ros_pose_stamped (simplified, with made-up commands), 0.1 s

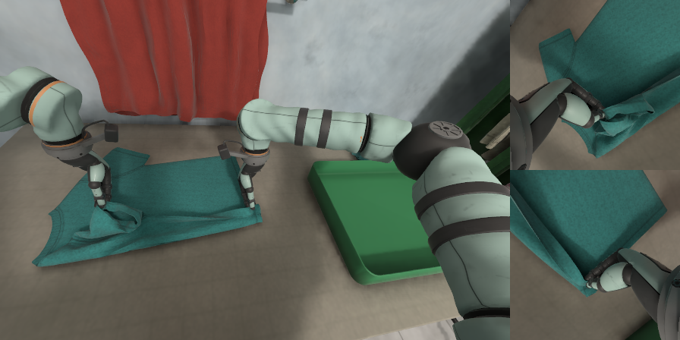R 537 -168 753, -75 0 -66, 66 0 -75, 0, tips 11 35 105, 18 42 105, 2 43 105. L 597 132 783, -66 0 -75, -75 0 66, 0, tips 13 -32 103, 18 -39 104, 4 -35 104. Base. Head -21 24. Camera 282 -33 1160, 63 -32 -70, -32 -94 13
right_pose: {position: {x: 0.5369, y: -0.1677, z: 0.7533}, orientation: {x: -0.646, y: -0.643, z: 0.291, w: 0.292}}
right_gripper: {position: 0.0000}
right_thumb: {thumb_x: 0.0106, thumb_y: 0.0353, thumb_z: 0.1045}
right_index: {index_x: 0.0182, index_y: 0.0420, index_z: 0.1055}
right_middle: {middle_x: 0.0024, middle_y: 0.0433, middle_z: 0.1053}
left_pose: {position: {x: 0.5973, y: 0.1325, z: 0.7831}, orientation: {x: 0.661, y: -0.663, z: -0.247, w: 0.248}}
left_gripper: {position: 0.0000}
left_thumb: {thumb_x: 0.0129, thumb_y: -0.0324, thumb_z: 0.1026}
left_index: {index_x: 0.0180, index_y: -0.0385, index_z: 0.1042}
left_middle: {middle_x: 0.0037, middle_y: -0.0350, middle_z: 0.1039}
base: {forward: 0.0000, left: 0.0000, turn_left: 0.000}
head: {pan: -0.359, tilt: 0.422}

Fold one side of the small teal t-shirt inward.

right_pose: {position: {x: 0.5398, y: -0.1685, z: 0.7526}, orientation: {x: -0.646, y: -0.643, z: 0.291, w: 0.292}}
right_thumb: {thumb_x: 0.0146, thumb_y: 0.0513, thumb_z: 0.0955}
right_index: {index_x: 0.0172, index_y: 0.0350, index_z: 0.1015}
right_middle: {middle_x: 0.0034, middle_y: 0.0433, middle_z: 0.1023}
left_pose: {position: {x: 0.5998, y: 0.1328, z: 0.7825}, orientation: {x: 0.661, y: -0.663, z: -0.247, w: 0.248}}
left_thumb: {thumb_x: 0.0149, thumb_y: -0.0454, thumb_z: 0.0966}
left_index: {index_x: 0.0170, index_y: -0.0335, index_z: 0.1002}
left_middle: {middle_x: 0.0037, middle_y: -0.0410, middle_z: 0.1029}
base: {forward: 0.0003, left: 0.0001, turn_left: 0.000}
